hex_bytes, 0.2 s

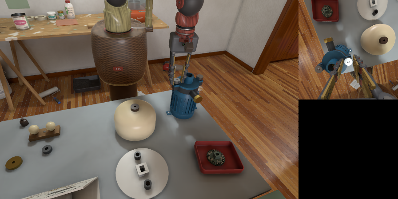R 128 382 595, 0 100 0, -100 0 -9, 33. Base. Camera 583, 2 64 76, 100 -3 0

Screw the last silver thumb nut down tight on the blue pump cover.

7F97FF7FD8047FD7C7D45800800800
